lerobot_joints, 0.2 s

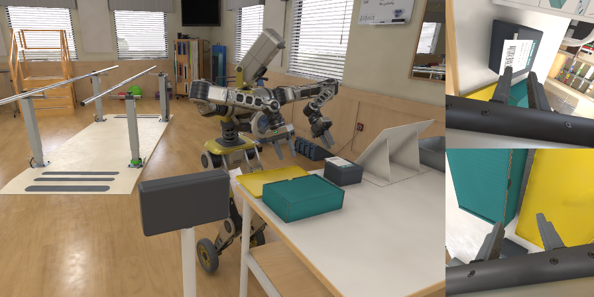R joints 119 36 -114 113 86 -61 -29, 475 -97 946, 42 13 -90, -86 -27 -44, 51. L joints 116 64 -124 139 35 -58 -5, 452 195 933, 78 -14 -61, 60 -11 79, 24. Torso joints 328. Base. Camera 1294 -928 1399, -79 50 -35, 53 85 1
{"right_j1.pos": 118.9, "right_j2.pos": 36.1, "right_j3.pos": -113.9, "right_j4.pos": 113.0, "right_j5.pos": 86.4, "right_j6.pos": -61.4, "right_j7.pos": -29.5, "right_grip.pos": 46, "left_j1.pos": 116.5, "left_j2.pos": 64.0, "left_j3.pos": -124.2, "left_j4.pos": 139.1, "left_j5.pos": 35.3, "left_j6.pos": -58.3, "left_j7.pos": -5.0, "left_grip.pos": 22, "t1.pos": 327.8, "forward.pos": 0.0, "left.pos": 0.0, "turn_left.pos": 0.0}

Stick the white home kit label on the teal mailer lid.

{"right_j1.pos": 118.9, "right_j2.pos": 36.2, "right_j3.pos": -113.9, "right_j4.pos": 113.1, "right_j5.pos": 86.3, "right_j6.pos": -61.4, "right_j7.pos": -29.5, "right_grip.pos": 46, "left_j1.pos": 116.5, "left_j2.pos": 63.9, "left_j3.pos": -124.1, "left_j4.pos": 139.1, "left_j5.pos": 35.5, "left_j6.pos": -58.5, "left_j7.pos": -5.0, "left_grip.pos": 22, "t1.pos": 327.8, "forward.pos": 2.2, "left.pos": -0.1, "turn_left.pos": -0.1}
